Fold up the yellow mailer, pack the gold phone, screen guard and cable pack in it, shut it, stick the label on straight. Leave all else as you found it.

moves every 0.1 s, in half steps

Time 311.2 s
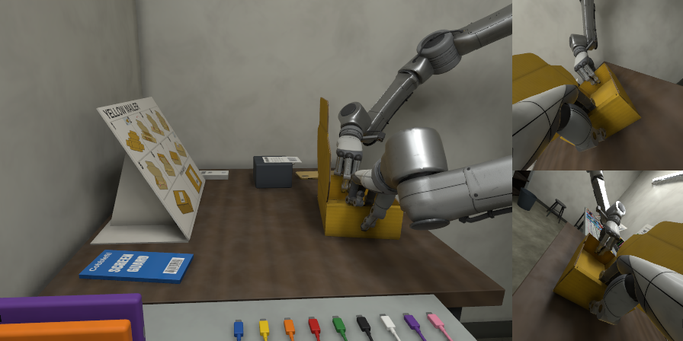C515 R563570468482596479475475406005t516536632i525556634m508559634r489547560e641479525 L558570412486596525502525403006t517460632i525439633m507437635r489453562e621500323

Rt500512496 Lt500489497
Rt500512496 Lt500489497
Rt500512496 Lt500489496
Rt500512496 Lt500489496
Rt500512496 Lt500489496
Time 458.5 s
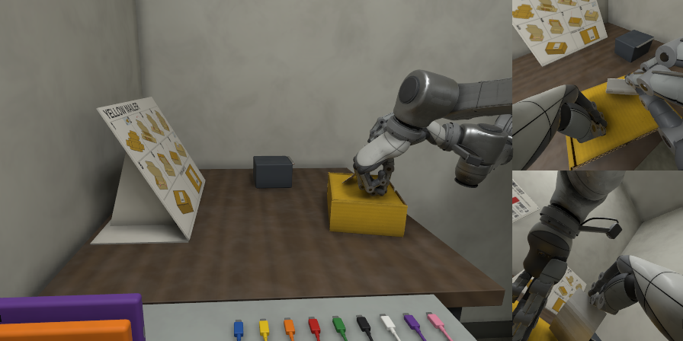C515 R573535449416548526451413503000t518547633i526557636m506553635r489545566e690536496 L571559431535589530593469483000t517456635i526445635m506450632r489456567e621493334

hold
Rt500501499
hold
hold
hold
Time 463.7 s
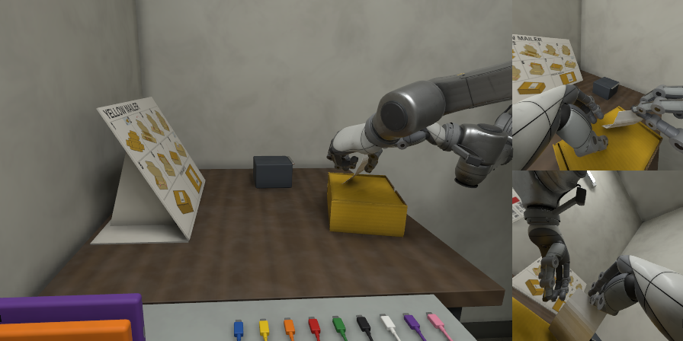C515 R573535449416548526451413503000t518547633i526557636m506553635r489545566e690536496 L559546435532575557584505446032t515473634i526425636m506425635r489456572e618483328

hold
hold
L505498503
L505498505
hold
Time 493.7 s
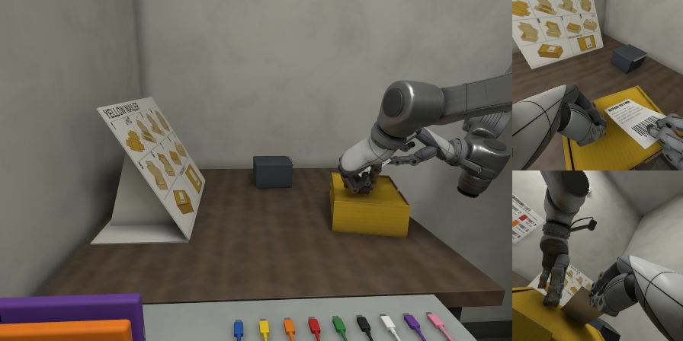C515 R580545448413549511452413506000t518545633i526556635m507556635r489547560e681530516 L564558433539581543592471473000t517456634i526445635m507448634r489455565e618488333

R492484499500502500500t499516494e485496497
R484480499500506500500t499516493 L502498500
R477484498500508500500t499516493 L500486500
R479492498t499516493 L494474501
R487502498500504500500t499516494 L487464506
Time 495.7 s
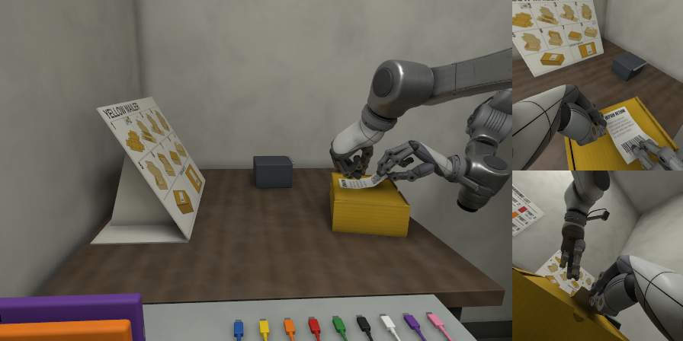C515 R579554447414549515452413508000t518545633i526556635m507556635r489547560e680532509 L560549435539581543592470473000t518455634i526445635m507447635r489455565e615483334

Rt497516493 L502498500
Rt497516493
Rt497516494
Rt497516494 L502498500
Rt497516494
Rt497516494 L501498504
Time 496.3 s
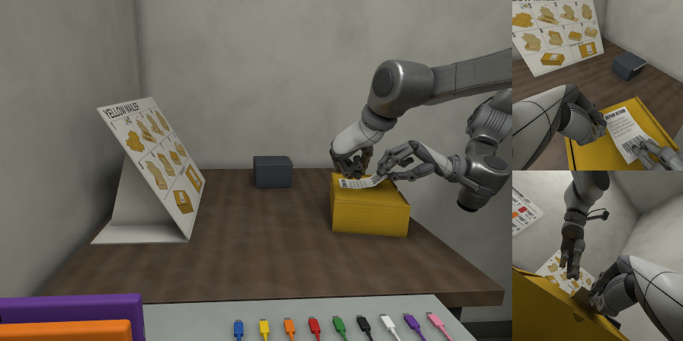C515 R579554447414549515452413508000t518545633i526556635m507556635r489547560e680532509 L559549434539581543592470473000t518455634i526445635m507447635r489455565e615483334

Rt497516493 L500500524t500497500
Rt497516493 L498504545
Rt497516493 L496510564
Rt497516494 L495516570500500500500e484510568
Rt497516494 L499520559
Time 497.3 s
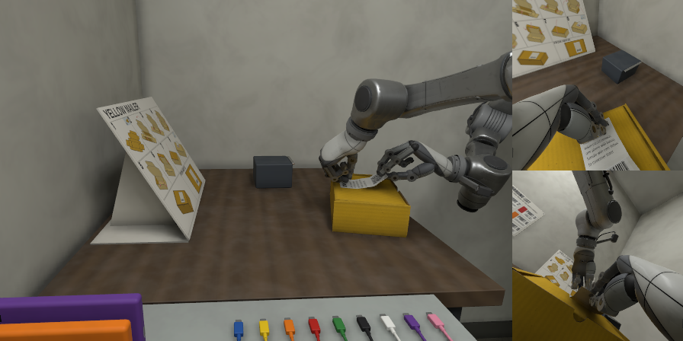C515 R579554447414549515452413508000t518545633i526556635m507556635r489547560e680532509 L557557452539581543592470473000t518455634i526445636m507448634r489455565e612488352

Rt496516493m499493496 L518508497
Rt496516494 L533508494
Rt496516494 L543508490
Rt496516494 L543508492
Rt496516494 L530508507
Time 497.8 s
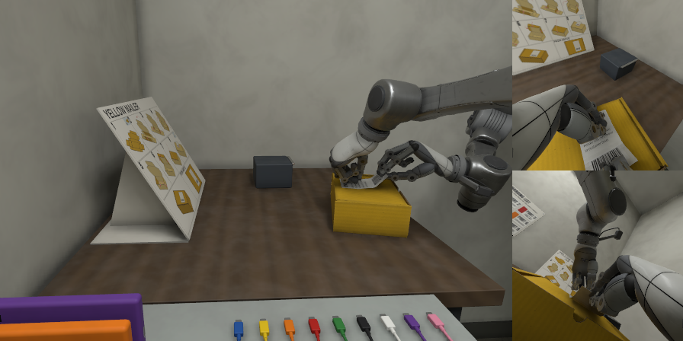C515 R580554447414549515452413508000t518545633i526556635m507556635r489547560e680532509 L564557451539581543592471473000t518455634i526445636m507448633r489455565e614491348

Rt496516494 L518508521
Rt496516493 L512508530
Rt496516493 L506506531
Rt496516493 L492504524t501497499m500496503
Rt496516494 L476504515
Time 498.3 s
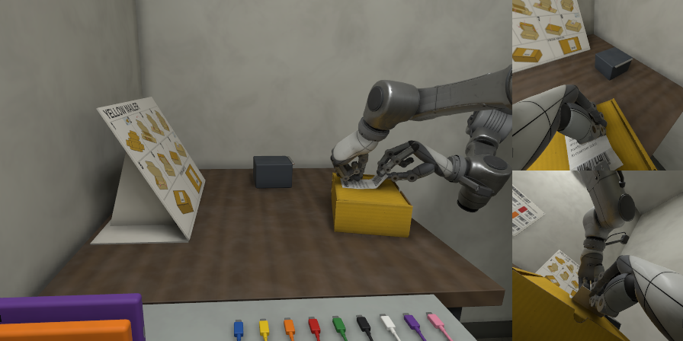C515 R579554447414549515452413508000t518544633i526556635m507556635r489547560e680532509 L565558457539581543591470473000t517456635i526445635m506451632r489455565e614492353

Rt495516494 L467504508e487484529
Rt495516494 L466502502t501497498
Rt495516494 L475504486
Rt495516494 L486504470m500494503
Rt495516494 L490504457
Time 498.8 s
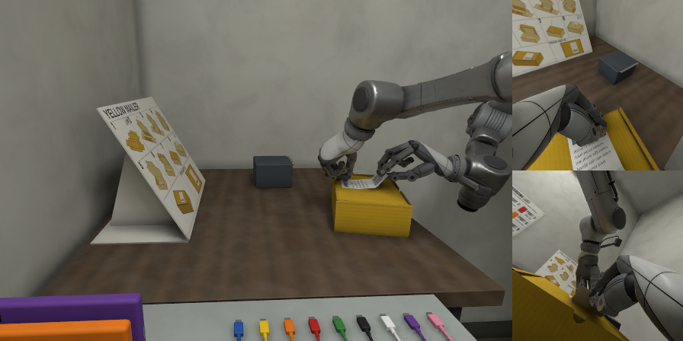C515 R579554447414549515452413508000t518545633i526556635m507557635r489547560e680532509 L558558456539581543592470473000t517457634i526445635m506451632r489455565e611488356

Rt495516494 L494504454
Rt495515494 L496506454
Rt495515494 L498506458t500498499
Rt495515494 L515506469
Rt495515494m499492496 L531506482
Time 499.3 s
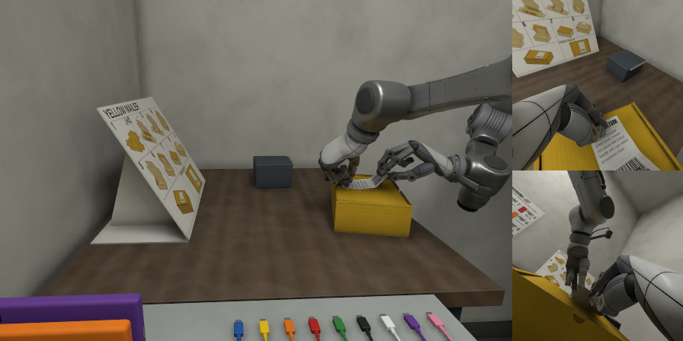C515 R579554447414549515452413508000t518545633i526556635m507557635r489547560e680532509 L557558446539581543592470473000t517456633i526445635m506450632r489455565e613488347

Rt494515494 L541506488
Rt494515494 L543506492e511510480
Rt494515493m500491495 L534506506e505508495
Rt494515493 L524506518e500508512
Rt494516493 L518506523
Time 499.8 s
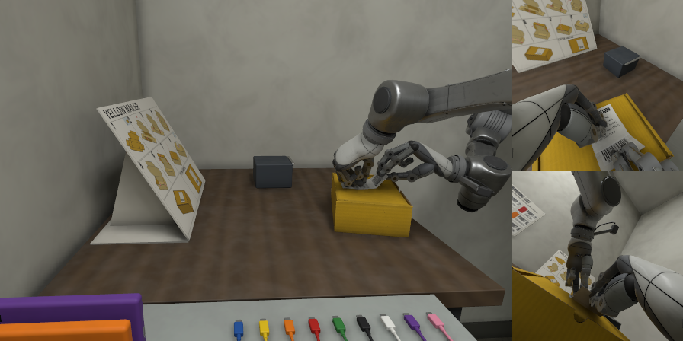C515 R579554447414549515452413508000t518544633i526555635m507556635r489547560e680532509 L564558446539581543592470473000t517457633i526446635m506451631r489455565e615490344

Rt494516493m499493496 L516504521
Rt494516493 L512504512
Rt494516493
Rt494516494
Rt494516494
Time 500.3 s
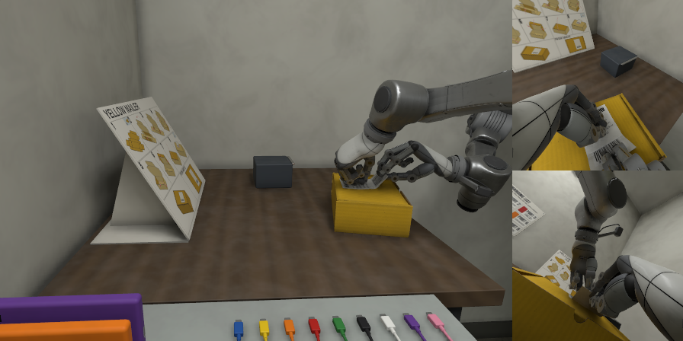C515 R579554447414549515452413508000t518544633i526555635m507556635r489547560e680532509 L566558449539581543592470473000t517457633i526446635m506451631r489455565e615491345

Rt494516494 L504504501
Rt494516494 L506496501
R502498500500502502500t494516494 L504486499
R504498497500504502500t494516494 L494474489
R504498497500504500500t493516494m499492496 L481468475t500497500
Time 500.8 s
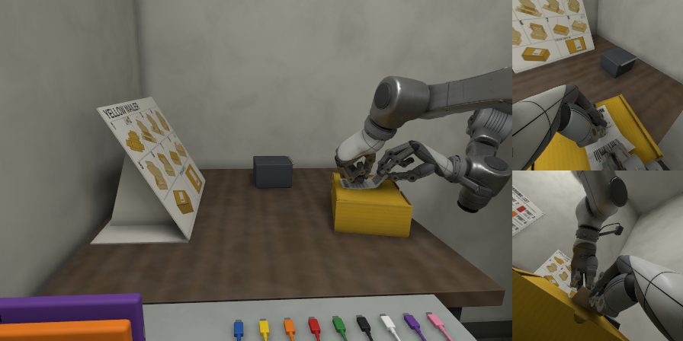C515 R580554447414548516453412509000t518544633i526555635m507557635r489547560e681532508 L565555448539581543592470473000t517456633i526446635m506447634r489455565e615489344

R505498495500506500500t493516494 L473472454
R506500497500506500500t493516494 L473482440
R504500499500504500500t493516493 L484490458m500501500
Rt493516493 L497496486m501501500
R502498502t493516493 L502498500
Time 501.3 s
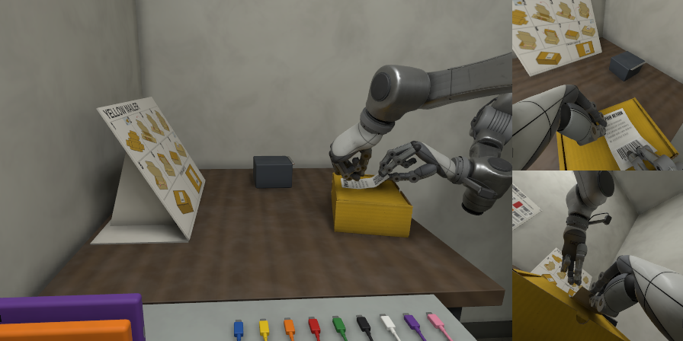C515 R580554446415549519453413511000t518544633i526555635m507556635r489547560e681533506 L560551438539581543592470473000t518456634i526445635m506446635r489455565e614484337

Rt493516494
Rt493516494
Rt493516494
Rt493516494 L506500521
R502498502500498500500t493516493 L513502559
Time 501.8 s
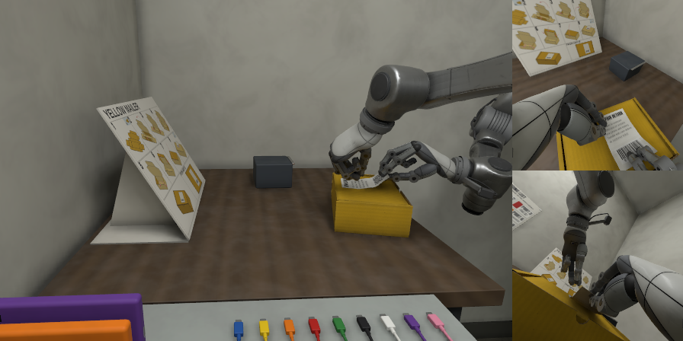C515 R580554446415549519453413511000t518544633i526555635m507556635r489547560e681533506 L560551440539581543592470473000t518456634i526445635m507446635r489455565e614485339

Rt493516493 L515508572e489514559
R503498504500498500500t493516493 L512516557
Rt493516494 L507520529t501497499
Rt493516494 L504518509
Rt493516494 L502516502
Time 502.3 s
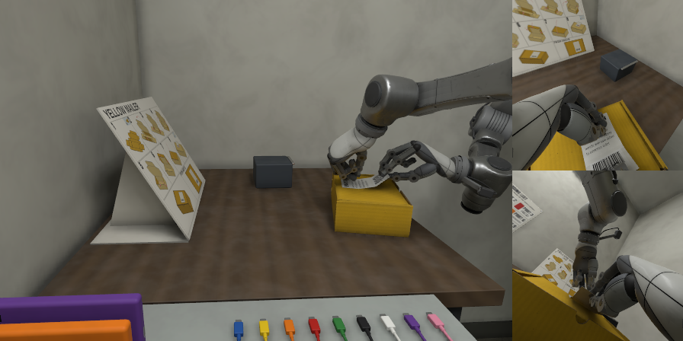C515 R580554447415549518452413510000t518544633i526555635m507556635r489547560e681533507 L562556452540581543591470473000t518456634i526445635m507446635r489455565e613489349

Rt493516493 L500516500
Rt493516493 L498514500
Rt493516493 L498514498
R500500500t493516493 L500516498
Rt493516493
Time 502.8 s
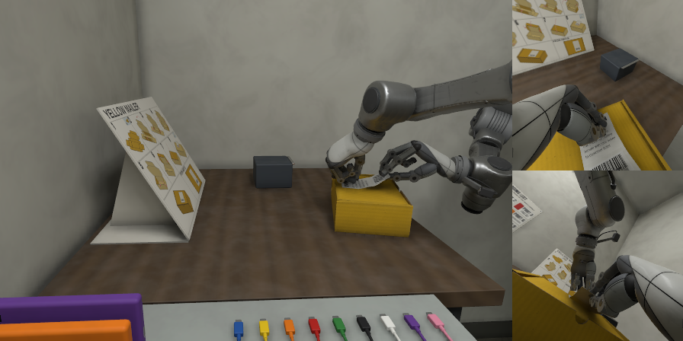C515 R580554447415549518452413510000t518544633i526555635m507556635r489547560e681532507 L561558452539581543592470473000t517457634i526445635m506451632r489455565e613490350

Rt493516494
Rt493516494 Lm500495503
Rt493516494 Lt501496499
Rt496508497i498496498m500496498
Rt500500499i500499500m500499500
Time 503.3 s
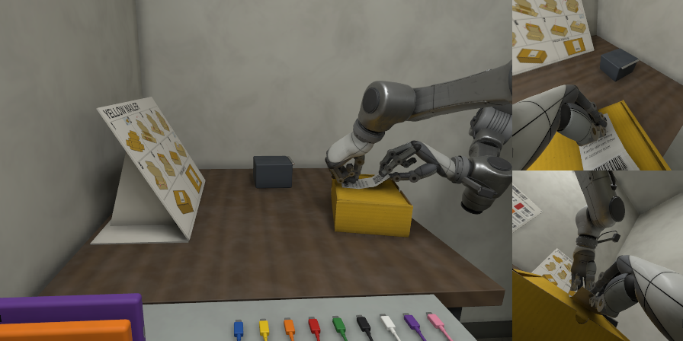C515 R580554447415549518452413510000t518544633i526555635m507556635r489547560e681532507 L561558452539581543592470473000t517457634i525446635m506452631r489455565e613490351

Rt500499500i500501500m500501500
Lt501497499m500494503
Rt500499500i500502500m500502500
Rm500502500
Rt499495500i500505500m500505500
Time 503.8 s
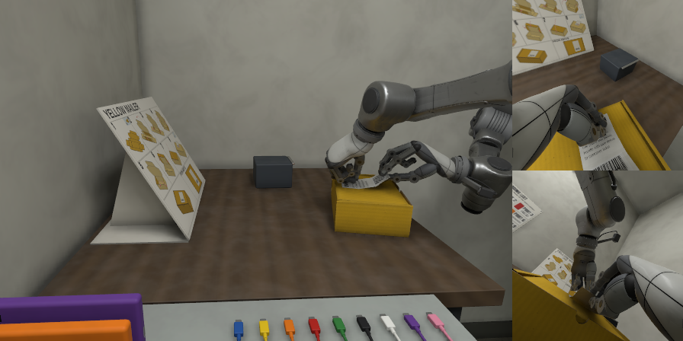C515 R580554447415549518452413510000t517542633i526557635m507558635r489547560e681532507 L561558453539581543592470473000t517457634i525446635m506452631r489455565e613490351

Rt498489501i500510500m500509500r500498505 Lm500494504
Rt498487501m500508500r500497507
Rt498488501m500506500r500497507
Rt499491500r500499506
Rt499495500
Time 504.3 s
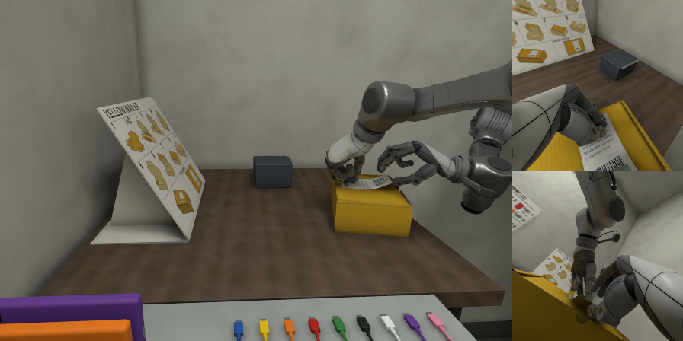C515 R580554447415549518452413510024t515528634i526567635m507568635r489543568e681532507 L561558452539581543592470473000t517457634i525446635m506452631r489455565e613490351

R500498500499500492500r500500503
R496496501496500478500t500500501
R492494501494500467500t500501501e507502503
R492494501493500465500t500503500
R492496501492500465500t501503500
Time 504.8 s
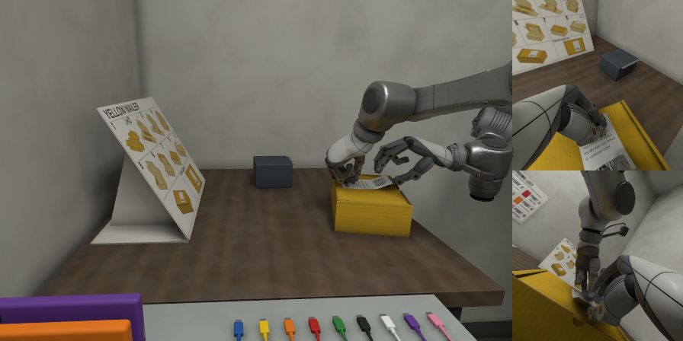C515 R579554447427566516435425513025t515527635i526567635m507568635r489543571e683533507 L561558452539581543592470473000t517457634i525446635m506452631r489455565e613490351

R492498501492500465500t501503500
R494498501493500465500t501503500
R494498501493500465500t501503500
R496500499494500467500t500503500e483498485 Lm500493504
R500500498495500472500
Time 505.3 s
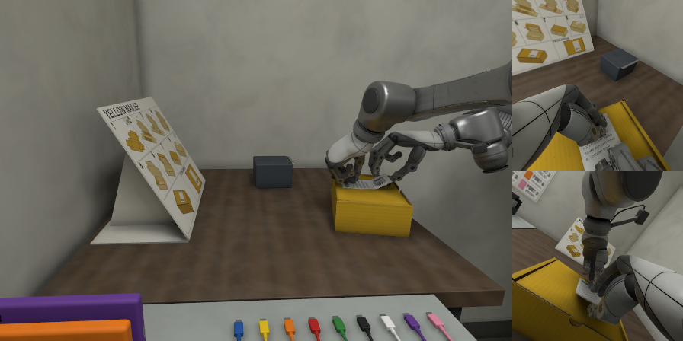C515 R579555447453588511414452517021t515530634i526567635m507568635r489543571e682534503 L561558452539581543592470473000t517457634i525446635m506452631r489455565e613490351

R502500498497500482500
R504498497499500492500t500501500
hold
hold
Rt500499500
